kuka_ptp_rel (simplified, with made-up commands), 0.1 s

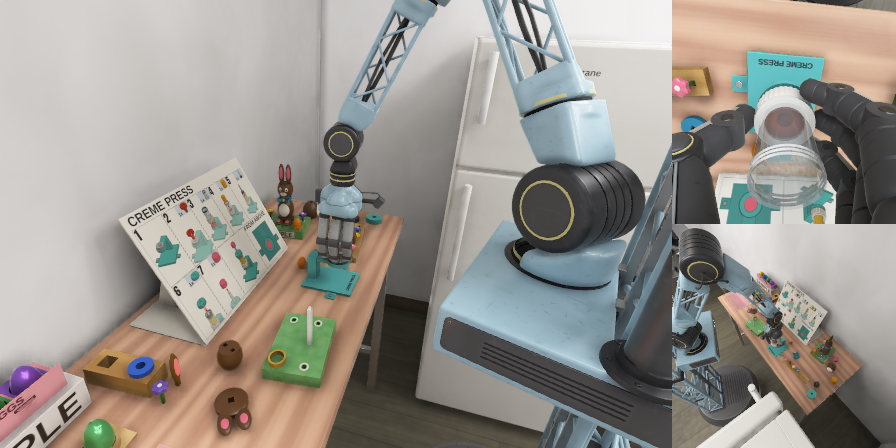R joints 30 30 28 132 -32 25 -86, 524 -43 106, -1 1 -100, -34 94 2, 53, tips 0 -39 176, 30 23 178, 0 38 178, -30 23 178. Torso joints 582. Base. Camera 54 672 603, 50 -74 -45, -82 -57 3

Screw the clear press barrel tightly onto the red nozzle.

PTP_REL {A1 -2.37, A2 -0.64, A3 -2.87, A4 0.24, A5 3.40, A6 -0.95, A7 8.43}
GRIP(37.7)
SET_thumb({thumb_x 0.0, thumb_y 1.8, thumb_z -0.4})
SET_middle({middle_x 0.0, middle_y -2.1, middle_z -0.3})
